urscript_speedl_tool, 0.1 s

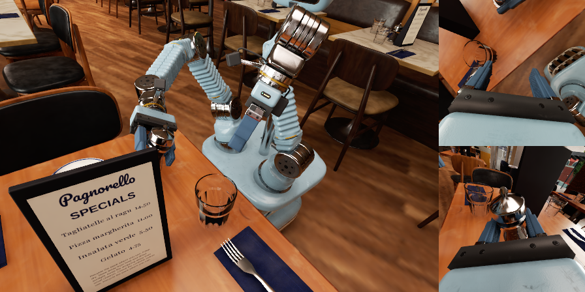R -102 356 376, 24 12 -96, -86 -43 -27, 51. L 70 318 409, -38 90 -22, 24 33 91, 80. Camera 454, 5 65 76, 100 -8 0

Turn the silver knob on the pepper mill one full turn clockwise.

speedl(in_tool([-0.015, 0.022, -0.019, -0.31, 0.04, -0.33]), a=5) # right
rq_move(145) # right
speedl(in_tool([0.227, 0.011, 0.059, 0.15, 0.33, -1.73]), a=5) # left
rq_move(39) # left
